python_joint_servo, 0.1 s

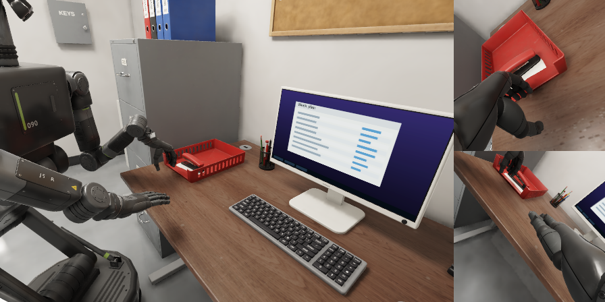R joints 107 42 -144 106 34 9 46, 433 -123 800, 8 21 -97, 33 92 22, 29, tips 56 104 75, 27 143 97, 4 153 102, -18 145 97, -40 123 85. L joints 4 3 -7 130 -24 -106 46, 372 255 796, 0 -7 -100, -65 -76 5, 58, tips 15 -10 124, 22 -83 126, 3 -83 125, -13 -84 122, -27 -86 109. Torso joints 267. Camera 749 -667 1285, -10 91 -39, 99 12 2
right.servo_j([1.861, 0.740, -2.520, 1.851, 0.599, 0.164, 0.805])
right.gripper.move(0.029)
right.move_thumb(0.056, 0.104, 0.075)
right.move_index(0.027, 0.143, 0.097)
right.move_middle(0.004, 0.153, 0.102)
right.move_ring(-0.018, 0.145, 0.097)
right.move_little(-0.040, 0.123, 0.085)
left.servo_j([0.065, 0.052, -0.117, 2.267, -0.425, -1.850, 0.797])
left.gripper.move(0.058)
left.move_thumb(0.015, -0.010, 0.124)
left.move_index(0.022, -0.083, 0.126)
left.move_middle(0.003, -0.083, 0.125)
left.move_ring(-0.013, -0.084, 0.122)
left.move_little(-0.027, -0.086, 0.109)
torso.move(0.267)

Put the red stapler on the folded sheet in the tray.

right.move_index(0.027, 0.143, 0.096)
right.move_little(-0.040, 0.123, 0.086)
left.servo_j([0.056, 0.054, -0.122, 2.253, -0.440, -1.836, 0.808])
left.move_thumb(0.015, -0.010, 0.125)
left.move_index(0.022, -0.084, 0.126)
left.move_ring(-0.013, -0.084, 0.121)
